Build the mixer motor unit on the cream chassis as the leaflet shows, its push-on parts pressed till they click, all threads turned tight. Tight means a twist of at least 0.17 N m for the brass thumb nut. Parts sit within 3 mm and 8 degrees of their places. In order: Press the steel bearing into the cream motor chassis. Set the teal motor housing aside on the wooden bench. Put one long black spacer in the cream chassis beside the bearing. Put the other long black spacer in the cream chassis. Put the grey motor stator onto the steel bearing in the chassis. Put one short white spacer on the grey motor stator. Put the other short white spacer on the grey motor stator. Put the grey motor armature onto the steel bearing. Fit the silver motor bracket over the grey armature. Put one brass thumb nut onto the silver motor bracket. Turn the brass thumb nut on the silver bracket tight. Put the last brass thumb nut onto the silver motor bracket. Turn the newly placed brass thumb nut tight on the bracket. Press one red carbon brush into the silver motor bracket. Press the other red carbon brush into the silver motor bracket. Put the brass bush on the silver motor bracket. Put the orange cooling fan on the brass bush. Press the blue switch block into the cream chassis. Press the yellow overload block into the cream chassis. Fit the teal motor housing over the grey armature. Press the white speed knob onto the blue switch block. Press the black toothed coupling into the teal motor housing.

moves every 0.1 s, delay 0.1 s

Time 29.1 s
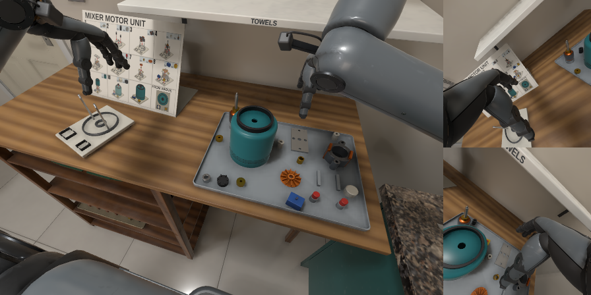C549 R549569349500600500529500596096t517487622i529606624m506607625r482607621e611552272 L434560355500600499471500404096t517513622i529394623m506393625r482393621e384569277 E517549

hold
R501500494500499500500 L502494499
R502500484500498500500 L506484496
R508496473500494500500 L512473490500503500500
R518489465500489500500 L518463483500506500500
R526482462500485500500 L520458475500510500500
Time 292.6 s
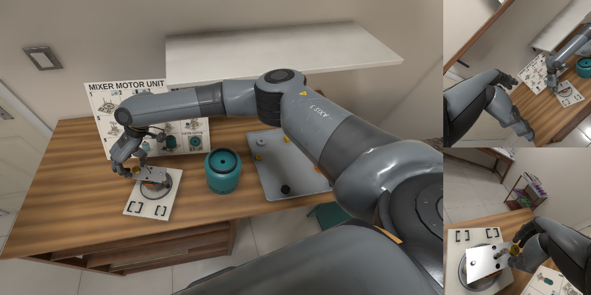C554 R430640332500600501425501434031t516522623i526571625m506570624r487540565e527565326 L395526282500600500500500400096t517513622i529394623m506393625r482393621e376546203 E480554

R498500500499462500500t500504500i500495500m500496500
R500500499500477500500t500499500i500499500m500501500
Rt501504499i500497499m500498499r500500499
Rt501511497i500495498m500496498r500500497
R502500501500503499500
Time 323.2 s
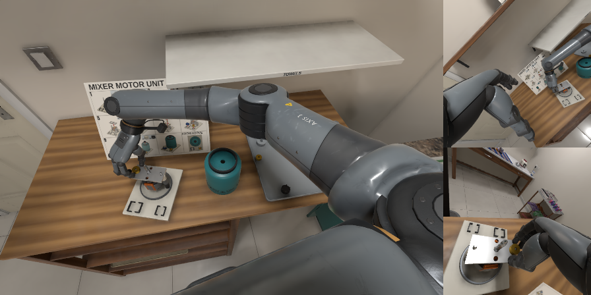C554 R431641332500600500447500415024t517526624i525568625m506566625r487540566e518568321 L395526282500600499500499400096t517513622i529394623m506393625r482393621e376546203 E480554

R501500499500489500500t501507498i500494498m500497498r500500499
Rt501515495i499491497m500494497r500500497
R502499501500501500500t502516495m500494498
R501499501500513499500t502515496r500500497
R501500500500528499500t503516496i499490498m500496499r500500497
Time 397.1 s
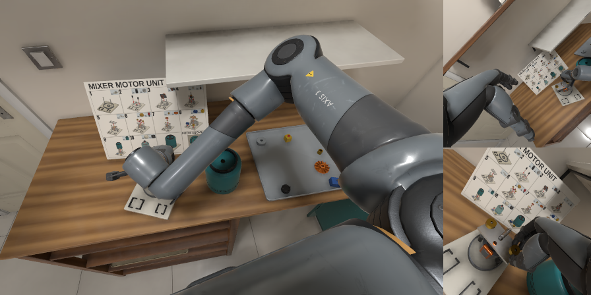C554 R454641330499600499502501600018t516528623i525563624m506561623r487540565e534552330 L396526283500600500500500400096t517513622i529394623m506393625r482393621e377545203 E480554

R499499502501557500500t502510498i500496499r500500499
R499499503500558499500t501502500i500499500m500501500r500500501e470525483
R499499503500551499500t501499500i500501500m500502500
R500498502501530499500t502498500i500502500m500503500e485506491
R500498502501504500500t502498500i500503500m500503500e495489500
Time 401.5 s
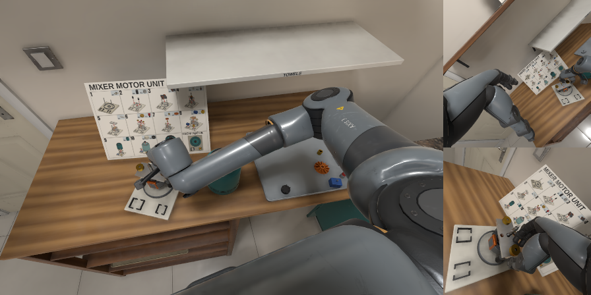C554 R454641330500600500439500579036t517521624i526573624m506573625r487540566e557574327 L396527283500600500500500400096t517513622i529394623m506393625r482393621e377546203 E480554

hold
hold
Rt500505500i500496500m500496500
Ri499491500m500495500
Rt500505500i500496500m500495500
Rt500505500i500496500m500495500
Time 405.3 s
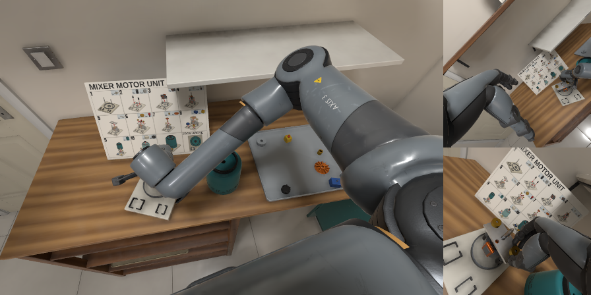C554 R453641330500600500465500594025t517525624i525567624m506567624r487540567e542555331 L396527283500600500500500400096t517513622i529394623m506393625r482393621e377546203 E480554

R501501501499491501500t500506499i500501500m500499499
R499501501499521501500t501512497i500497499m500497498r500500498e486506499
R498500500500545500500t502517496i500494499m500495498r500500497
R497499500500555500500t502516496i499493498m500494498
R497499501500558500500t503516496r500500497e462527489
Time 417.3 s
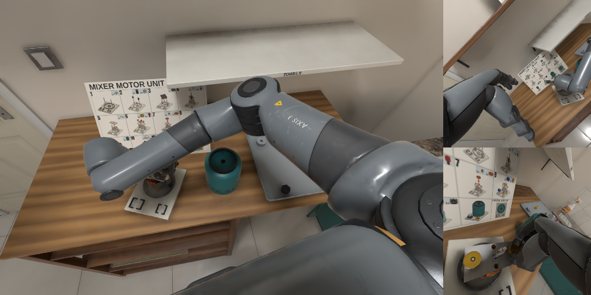C554 R454641329500600500583500556015t515529623i525563624m506559623r487540559e519566322 L396526283500600500500500400096t517513622i529394623m506393625r482393621e377546203 E480554

R500499503500501500500
Rt506521493r500501498
Rt505518495i499491497m500495498r500501499
R500499503501500500500t502508498i500496499m500498499
R500498503501498500500t499500500i500501500m500501500r500499501
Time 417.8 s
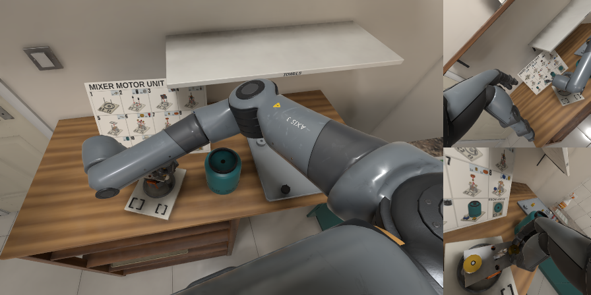C554 R454641329500600500585500553015t516529623i525563624m506559623r487542557e518567322 L396526283500600500500500400096t517513622i529394623m506393625r482393621e377546203 E480554

R500498503500498500500t500499500m500501500
R500498503500497500500t500498500i500502500m500502500
R500499502500482500500t500499500i500502500m500502500e507489506
R500499501500462501500t501497500i500505500m500505500r500500501
R501499501500450500500t501493500i501507500m500511500r500499504
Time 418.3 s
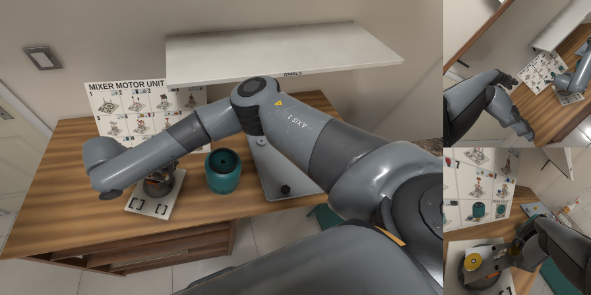C554 R454641329500600500577500564021t515526623i525565624m506562623r487541558e519564323 L396526283500600499500499400096t517513622i529394623m506393625r482393621e377546203 E480554

R501500500500446500500t502502500i500499500m500503501r500499509e529473515
R501500499500444500500t501506500i500496500m500498501
R501500499500444500500t501507500i499492500e533474511
R500501499500444500500t500503500i500496500m500496500
R500502500499446500500t500499500i500496500m500496500e536479507
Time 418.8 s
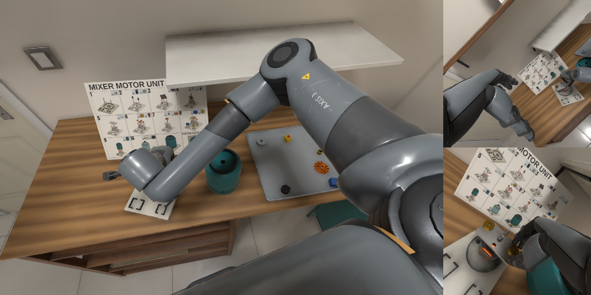C554 R454641329500600501489499599022t517526624i525565625m506565624r487540566e534551330 L396527283500600500500500400096t517513622i529394623m506393625r482393621e376546203 E480554

R501502500499463500500t501507498i500498499m500498499r500500499
R501500500499485501500t502516496i499493498m500494498r500500497
R501500500499497501500t502524493i499489496m500492496
R500500500t501516496i499491497m500495498r500500497
R499500500500502500500t501514496i499490497m500495498r500500497
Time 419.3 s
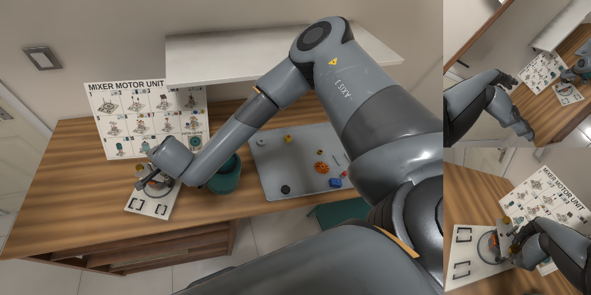C554 R454641329500600500439500579016t517530623i525565625m506561623r487540564e545546331 L396526283500600499500499400096t517513622i529394623m506393625r482393621e376546203 E480554

R499500501500520500500t502513496i499489497r500500497e486505499
R499500501500541500500t502515496r500500497
R499500501500553500500t503518495i499488497m500494498r500500497e465522494
R499500501501557500500t504521493i499488496m500493497
R499500501501558499500t505522492r500501497e465526488
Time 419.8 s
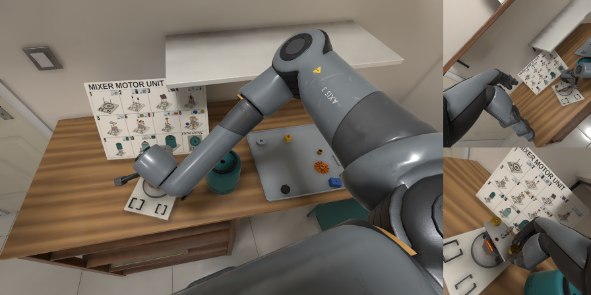C554 R454641329499600499483501599015t515529623i525563624m506560623r487540560e536551331 L396526283500600500500500400096t517513622i529394623m506393625r482393621e376546203 E480554

R500500502500558500500t505519494i499490497m500494498r500501498
R500499502500557500500t502508498i500496499m500498499r500501500e469526484
R500499502500556499500t500499500i500501500m500501500r500499502
R500499502500539499500t500499500m500501500e480513488
R500498501501515499500t501499500i500502500m500501500e491497496
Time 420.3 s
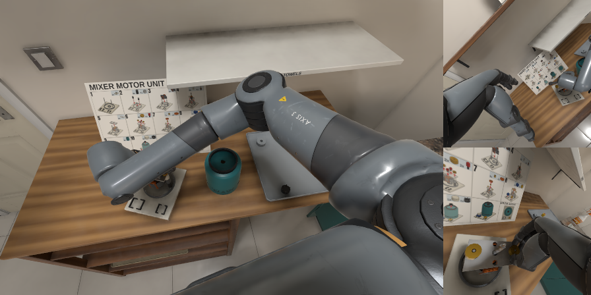C554 R454641330499600500577501564017t514528623i525563624m506561624r487541558e520565323 L396527283500600500500500400096t517513622i529394623m506393625r482393621e377546203 E480554

R500498501501485500500t501499500i500503500m500501499e500481505
R501499500500459500500t501497500i500505500m500504499
R502499500500446500500t502493500i501508500m500511500r500500503
R502500499500444500500t503500500i500499500m500502501r500500507
R501500499500444500500t502502500i500496500m500498501
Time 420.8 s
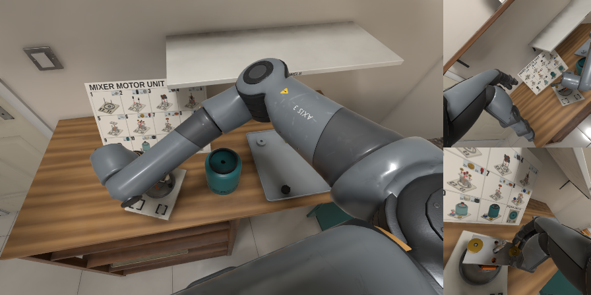C554 R454641330500600500550500587027t515523623i526569624m506566623r487540560e523558326 L396527283500600500500500400096t517513622i529394623m506393625r482393621e377546203 E480554

R500500500500444500500t501502500i500496500m500497501e534475511
R500501500499443500500i500496500m500496500
R500501499499445500500t500504500i500499500m500499500e536479506
R501501499500462501500t501513497i500495499m500495498r500500498
Rt500503500i500499500m500498500r500500501
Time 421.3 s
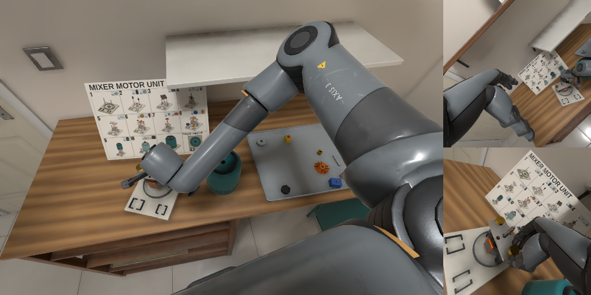C554 R454641329500600500451500587023t517525624i525565625m506564624r487540566e541546331 L396527283500600500500500400096t517513622i529394623m506393625r482393621e377546203 E480554

R500500500499516500500m500500501r500500501
R499500500499541500500t500507498i499494498m500498499r500500499e475514497
R499501500500554500500t502517495i499490497m500493497r500500497
R499500500501557500500t503522493i499488497m500491496e463526491
R499499501501558500500i499489497r500500497
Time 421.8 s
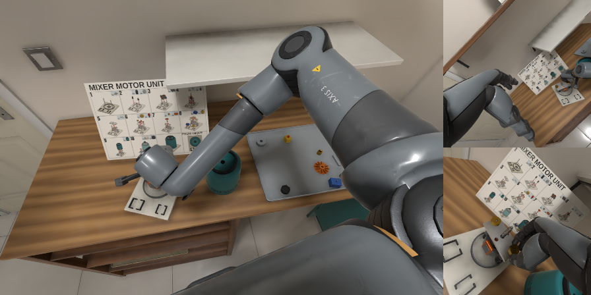C554 R454641329499600499494500600016t514529623i525564624m506560623r487540564e532553330 L396527283500600500500500400096t517513622i529394623m506393625r482393621e377546203 E480554

R499499502500558500500t505518495i499490497m500495498e466526486
R499499502500558500500t504507499i500496499m500498500r500500499
R500499502500556499500t502499500i500501500m500501500r500500502
R500499501500539499500t503499500i500503500m500501500r500500502e481516488
Rt503499500i500503500m500502500
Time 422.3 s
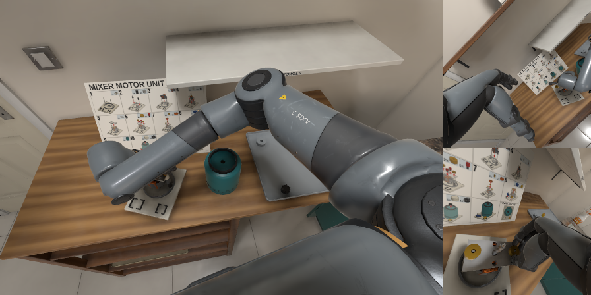C554 R454641330499600500576501564016t511528623i525563624m506560623r487540563e520564323 L396526283500600500500500400096t517513622i529394623m506393625r482393621e376546203 E480554

Rt502499500i500503500m500502500
R501499501500501500500t501496500i500505500m500505500
Rt503493500i501507500m500511500r500500501
R500499500500499500500t504493500m500510501r500500502
R500499500500481500500t503496500
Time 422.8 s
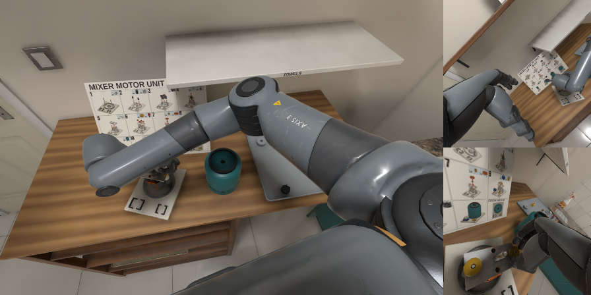C554 R454641330499600500585501552028t514523623i526569624m506566623r487540564e518565322 L396526283500600500500500400096t517513622i529394623m506393625r482393621e376546203 E480554

R500500500500459500500t501500500e516482512
R501500500500447500500r500500501
R501499499500444500500t500503500i500499500m500499500e529472515
R501499499500444500500t500508500i499494500m500494500
R501500499500444500500t500506501m500495501e535474511
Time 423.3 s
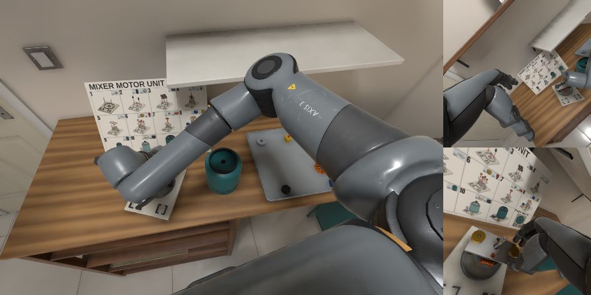C554 R454640330500600500530500595035t517521623i526572624m506572624r487540567e527556328 L396526283500600500500500400096t517513622i529394623m506393625r482393621e377546203 E480554

R500502500500444500500t501506499i500497499m500497499r500500499
R500502500500445501500t500500501i500499500m500498500r500501500e536477506
R501501500499462501500t500503500i500497500m500495500r500500501
R501500500499486501500t500498501i500498501m500497501r500500501
R499500501499516501500t500498500i500501500m500496500
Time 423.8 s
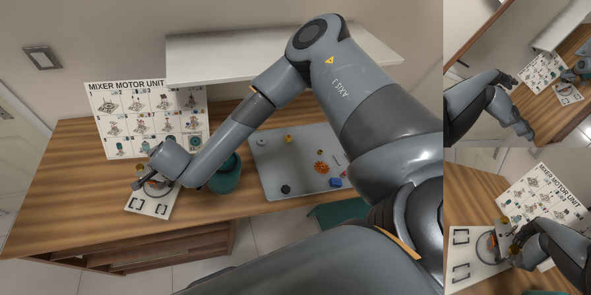C554 R454641329500600501441499580024t517526624i525567624m506566624r487541567e543544331 L396526283500600500500500400096t517513622i529394623m506393625r482393621e376546203 E480554

R499500501500542500500t501507498i500498499m500498499r500500499e475516497
R499500500500554500500t501518495i499492498m500493497r500500497
R499500499500557500500t502526492i499488497m500491496e463525491
R499499501501558500500r500500497
R499499502501558499500t506522493i499490497r500500497e467526486
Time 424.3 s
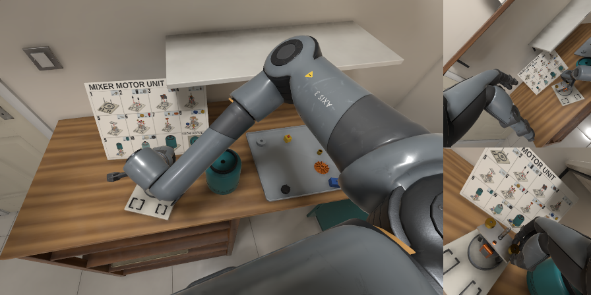C554 R454641329499600499504501600015t514531623i525564624m506560623r487540565e532553330 L396526283500600500500500400096t517513622i529394623m506393625r482393621e377546203 E480554

R499499503500558500500t509521493i499489497r500500497
R498499503500556500500t511520493m500497499r500500497
R498499503501540499500t513520494r500500497e481516487
R498499504501518499500t513518494
Rt511513496i499491497r500501497
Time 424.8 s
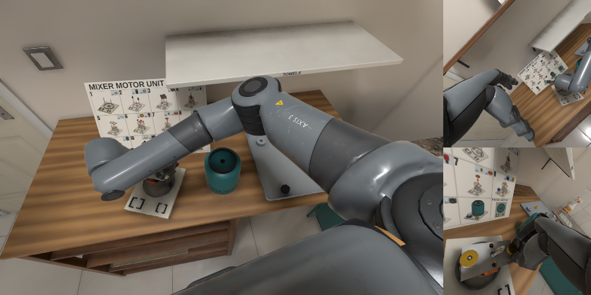C554 R454641329499600500583501556007t511536621i525564624m506555621r487540560e518566323 L396526283500600500500500400096t517513622i529394623m506393625r482393621e376546204 E480554

Rt511508498i499492498m500502501
Rt509505499i499495498m500503501
R499499504500500500500t503503499i500498499m500501500r500500501
R499499504500499500500t498502499i500500499m500499499r500499502
R499498504501498500500t498501499i500501500m500499499
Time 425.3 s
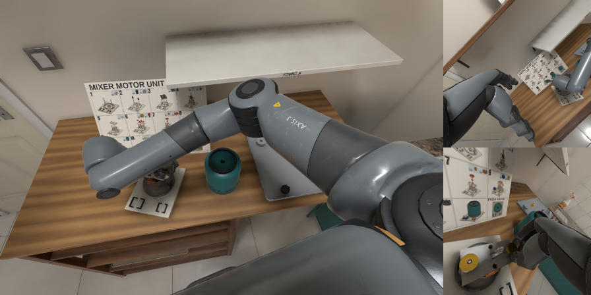C554 R454641329500600500585500553011t514533623i525566624m506557622r487541558e518566322 L396526283500600500500500400096t517513622i529394623m506393625r482393621e376546204 E480554

R500498503501497500500t499500500i500501501m500501500
R500498502500483500500t501500499i500502500m500503500
R500499501500465500500t501497500i500504500m500506501e515483511
R500499501500453500500t504489501i501508500m500515503r500500503
R501500500500449500500t506495502i500499500m500508504r500500507e526475514
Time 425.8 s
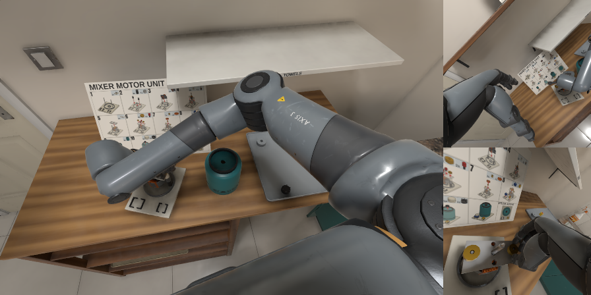C554 R454641330500600500566500575015t511531622i525568624m506558621r487540560e521562324 L396526283500600500500500400096t517513622i529394623m506393625r482393621e377546203 E480554

R501501500500448500500i499495500m500505503
R501502500500449500500i499491500m500502501e532475511
R501502499499465500500t501510498i500498499m500497499r500500501
R500501498499485500500t501519495i500495498m500493497r500500497
Rt502524492i499490497m500489496
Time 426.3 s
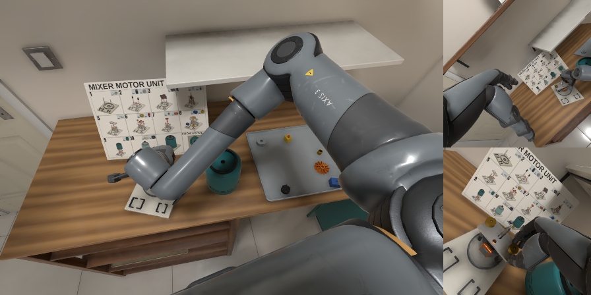C554 R454641330500600501486499599024t517527624i525568625m506568624r487540566e534550330 L396526283500600499500499400096t517513622i529394623m506393625r482393621e376546203 E480554

Ri499489497
Ri499487497m500494498r500500497
Rt503517494i499486496
Rr500500497
R497500501r500500497
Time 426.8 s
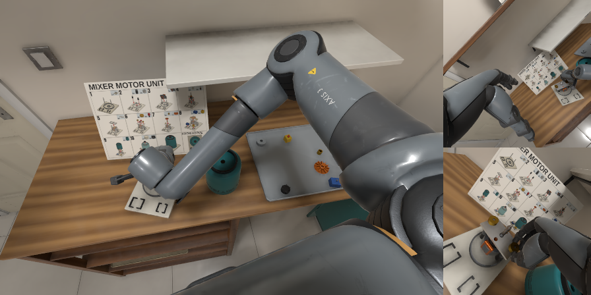C554 R454641329500600500483500598014t516535622i526569625m506561622r487540562e535550330 L396526283500600500500500400096t517513622i529394623m506393625r482393621e376546203 E480554

R495500502
R495500502500501501500t504518494i499487497m500496499r500501497
R495500502
hold
R495500502t505519493i499488497r500501499
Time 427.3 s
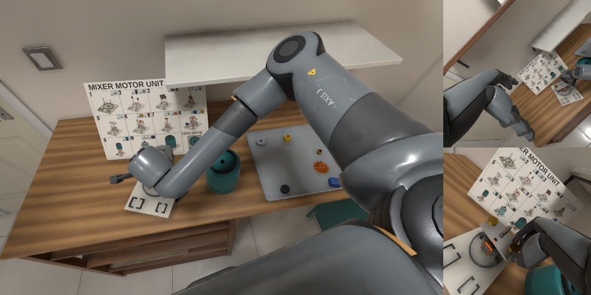C554 R453641330500600500483500599014t516533622i525568624m506560622r487541557e534551331 L395526283499600500500500400096t517513622i529394623m506393625r482393621e376546203 E480554

hold
hold
R493500502
R491500503
hold
hold
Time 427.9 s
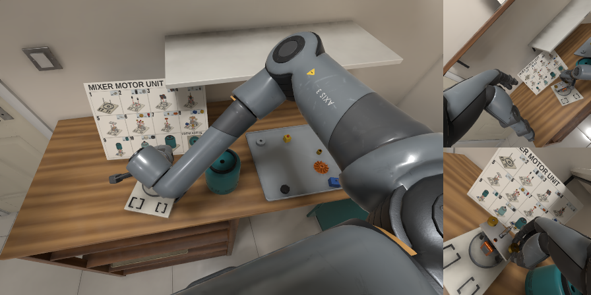C554 R453641330500600500483500599014t516533623i525568624m506560623r487542557e534551331 L395526283499600500500500400096t517513622i529394623m506393625r482393621e376546203 E480554

hold
hold
hold
hold
Rt505524491i499486496m500494497r500501500
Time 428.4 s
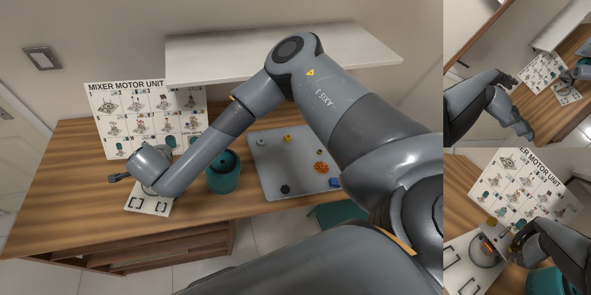C554 R452641331500600500483500599014t516534622i525568625m506561623r487542557e534551330 L395526283499600500500500400096t517513622i529394623m506393625r482393621e376546203 E480554

Rt507536482i498479493m500488494
R495500500500501500500t508537480i498478492m500487493
R495500500500508500500t508539479i498476491m500485492
R495500501500515501500
R495501501500519501500t510538480m500485493
R495500501499519500500e487507496
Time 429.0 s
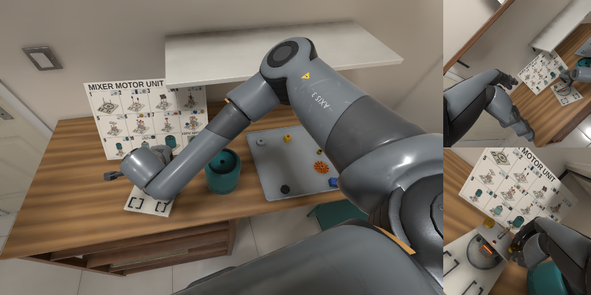C554 R452641331500600501497499600012t513535622i525567624m506560622r486543557e532552330 L395526283499600500500500400096t517513622i529394623m506393625r482393621e376546203 E480554

R496500500499519500500e484505495
R497501500500520500500t513539479i498478492m500484492
R497501501500520501500
R497500501500519501500
R497500501500515500500
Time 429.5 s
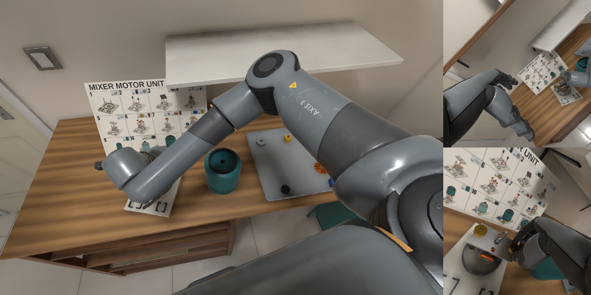C554 R452641331500600500531500595010t512536622i525567624m506559623r486543557e526557328 L396526283500600500500500400096t517513622i529394623m506393625r482393621e376546203 E480554

R497500502500511500500t515538479i498477491
R497500502500508500500
R497500502500507501500
R496500503500508501500t514536479i498473490m500498500
R496500504500509500500t514534481i498474491m500497499
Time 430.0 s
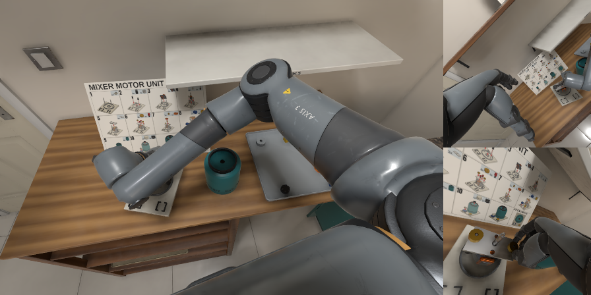C554 R452641330500600500546500589004t514538621i526569625m506549617r486543557e523560326 L395526283499600500500500400096t517513622i529394623m506393625r482393621e376546204 E480554

R496500504500513500500
R497500504500517500500
R497500504500519501500e489507494
R497500504500519501500e489506494
R496499504500512500500t511532482i498470488m500493497e493503496
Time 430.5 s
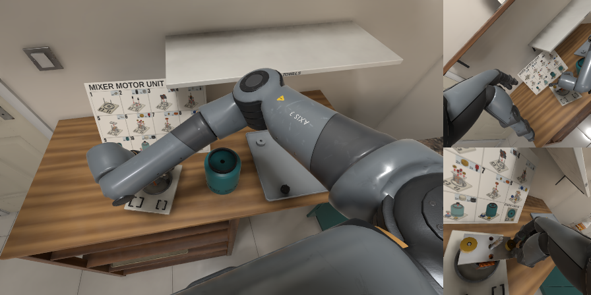C554 R452642330500600500567500574000t520549618i525564624m506548618r486543557e520563324 L396526283499600500500500400096t517513622i529394623m506393625r482393621e376546204 E480554

Rt500518489i498479492
hold
R498500501t495485509i500502501m500510509r500497510
R498500500500501501500t497486509m500509509
R498499501t498487506i500499500m500510506
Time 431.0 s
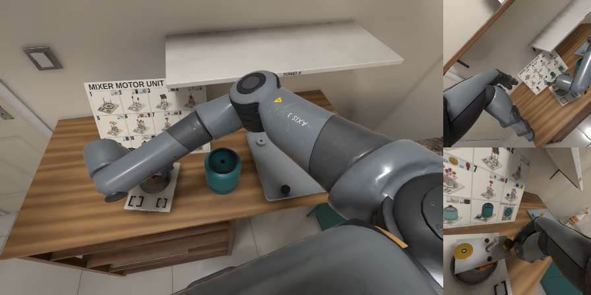C554 R452641331500600500572500570000t519554618i525564625m506546620r487541561e518563323 L396526283500600500500500400096t517513622i529394623m506393625r482393621e376546203 E480554

R498497501t500507495i499489496m500499498r500500501
R498495501t503524484i498481493m500490493r500500497
R498494501t504529480i498478491m500487491
R498494500t503520487i499483493m500492495r500500499
R498494499t500496500i500494498m500510503r500500501
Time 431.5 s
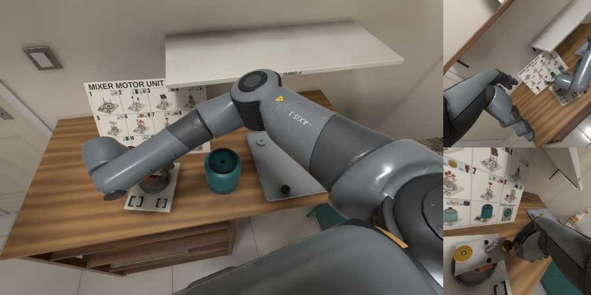C554 R452639331500600500572500569000t518557616i525562624m506543618r487540563e519563323 L396526283500600499500499400096t517513622i529394623m506393625r482393621e376546203 E480554

R499495499t499471506i501507500m500521506r500500503
R500495500t498465507i501511501m500525507r500500503
Rm500523505
R500498501m500513502
hold
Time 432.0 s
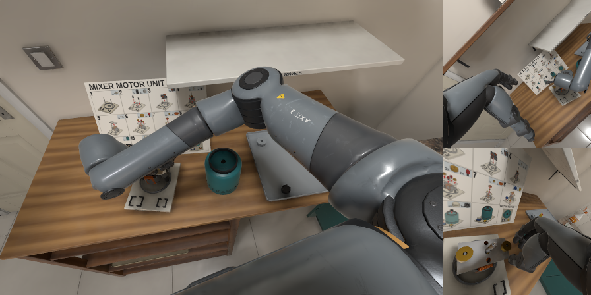C554 R452637331500600500572500569030t517524623i526572625m506569624r487540567e519562323 L396526283500600500500500400096t517513622i529394623m506393625r482393621e377546203 E480554

R500500500
hold
hold
R501494502500497500500
R502489504500493500500
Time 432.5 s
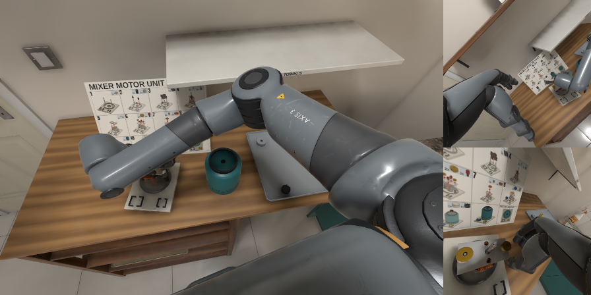C554 R452637331500600500572500569035t516521624i526573625m506573625r487540567e519562323 L396526283500600500500500400096t517513622i529394623m506393625r482393621e377546203 E480554

R502487503500488500500
R502489500500484500500
R501490499500482500500
R500491498500481500500e511484506
R498491499500481500500
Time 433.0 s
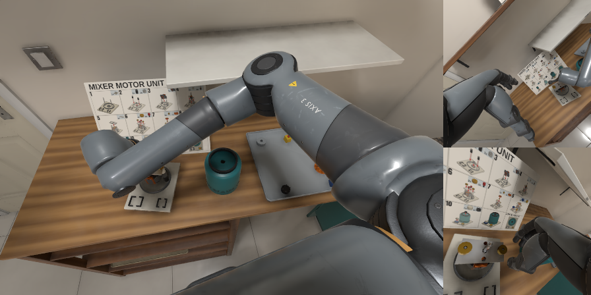C554 R452631332500600500551500586035t516521624i526573625m506573625r487540567e524557327 L396526283500600500500500400096t517513622i529394623m506393625r482393621e377546203 E480554

R496490501500481500500
R495491503499481500500
R494491505499481500500
R494491506500481500500
R494493505500481500500
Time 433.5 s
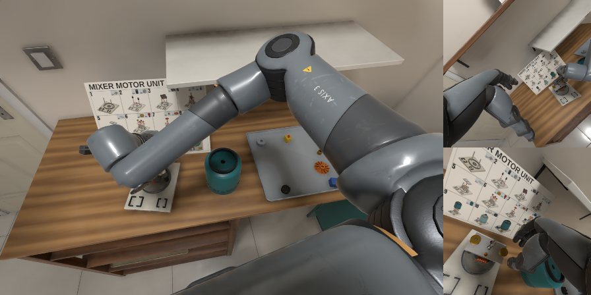C554 R450626333500600499518501598035t516521624i526573625m506573625r487540567e529550329 L396526283500600500500500400096t517513622i529394623m506393625r482393621e377546203 E480554

R496495504500481500500e512489504
R499498504500481501500e514488503
R501501503500481501500e515493502
R502504502500482500500
R503513500500484500500
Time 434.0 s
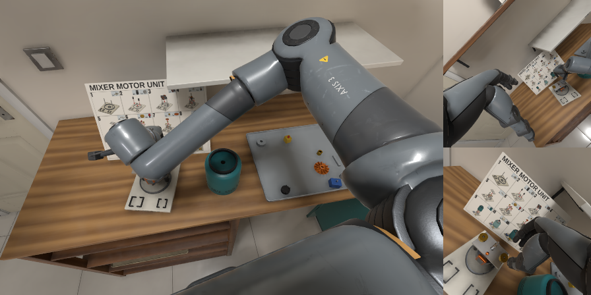C554 R449625335500600500482500598035t516521624i526573625m506573625r487540567e536545331 L396527283500600500500500400096t517513622i529394623m506393625r482393621e377547203 E480554

R502521500500487500500
R501524500499492500500
R500520500
R500512500
hold
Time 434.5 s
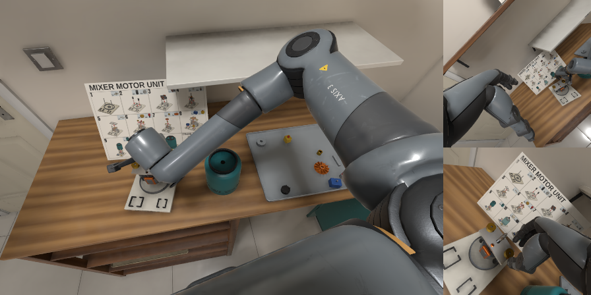C554 R449635335501600499466501594035t516521624i526573625m506573625r487540567e540550331 L396527283500600499500499400096t517513622i529394623m506393625r482393621e376547203 E480554

hold
hold
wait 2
R500507500501500501500
R500513500e496507499
R500514499e495507499
